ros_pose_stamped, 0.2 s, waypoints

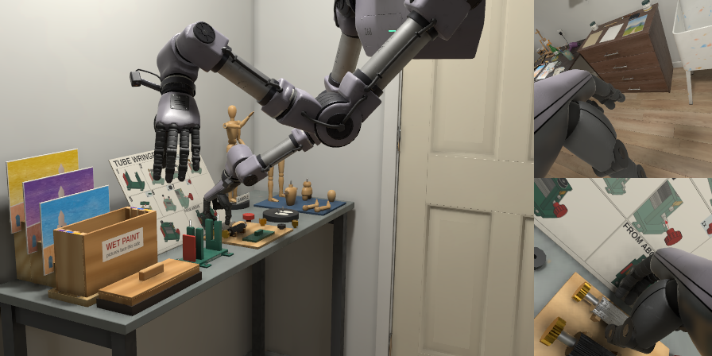R 314 -613 48, -18 -5 -98, 70 -71 -9, 36, tips 15 21 124, 23 72 126, 5 72 125, -11 41 66, -27 38 60. L 598 198 374, 12 -2 -99, -13 -99 0, 96, tips 15 12 123, 26 -105 124, 5 -106 125, -16 -106 122, -40 -102 103. Base. Camera 767 1425 601, -28 -94 -20, -96 28 0
right_pose: {position: {x: 0.3139, y: -0.6132, z: 0.0482}, orientation: {x: -0.919, y: -0.383, z: 0.092, w: 0.009}}
right_gripper: {position: 0.0357}
right_thumb: {thumb_x: 0.0153, thumb_y: 0.0214, thumb_z: 0.1241}
right_index: {index_x: 0.0227, index_y: 0.0723, index_z: 0.1258}
right_middle: {middle_x: 0.0050, middle_y: 0.0718, middle_z: 0.1250}
right_ring: {ring_x: -0.0113, ring_y: 0.0405, ring_z: 0.0661}
right_little: {little_x: -0.0270, little_y: 0.0375, little_z: 0.0598}
left_pose: {position: {x: 0.5978, y: 0.1985, z: 0.3737}, orientation: {x: 0.996, y: -0.065, z: 0.059, w: 0.004}}
left_gripper: {position: 0.0960}
left_thumb: {thumb_x: 0.0150, thumb_y: 0.0120, thumb_z: 0.1231}
left_index: {index_x: 0.0259, index_y: -0.1054, index_z: 0.1244}
left_middle: {middle_x: 0.0050, middle_y: -0.1062, middle_z: 0.1253}
left_ring: {ring_x: -0.0161, ring_y: -0.1064, ring_z: 0.1217}
left_little: {little_x: -0.0397, little_y: -0.1020, little_z: 0.1032}
base: {forward: 0.0000, left: 0.0000, turn_left: 0.000}

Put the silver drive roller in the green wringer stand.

right_pose: {position: {x: 0.3116, y: -0.6139, z: 0.0293}, orientation: {x: -0.922, y: -0.374, z: 0.100, w: -0.001}}
right_gripper: {position: 0.0358}
right_thumb: {thumb_x: 0.0153, thumb_y: 0.0212, thumb_z: 0.1242}
right_index: {index_x: 0.0226, index_y: 0.0721, index_z: 0.1252}
right_middle: {middle_x: 0.0050, middle_y: 0.0720, middle_z: 0.1251}
right_ring: {ring_x: -0.0113, ring_y: 0.0407, ring_z: 0.0662}
right_little: {little_x: -0.0271, little_y: 0.0368, little_z: 0.0598}
left_pose: {position: {x: 0.5974, y: 0.1975, z: 0.3734}, orientation: {x: 0.996, y: -0.065, z: 0.059, w: 0.005}}
base: {forward: 0.0000, left: -0.0001, turn_left: 0.000}
